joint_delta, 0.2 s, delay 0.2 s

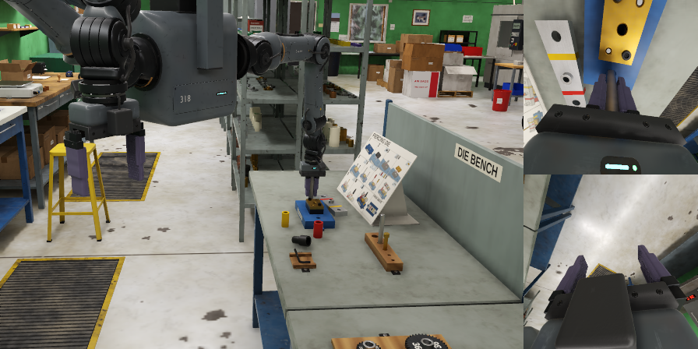R joints 2 127 -6 115 -70 32 118, 353 -497 480, 0 0 -100, 0 -100 0, 94. L joints -7 97 -90 86 7 11 -136, 7 682 73, -1 -1 -100, -73 -68 1, 20. Torso joints 627. Base. Camera 1008 -969 730, -58 76 -29, 79 61 3

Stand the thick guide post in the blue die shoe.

R501502499498499502497500 L500470503473497494499481 T499 B500500500
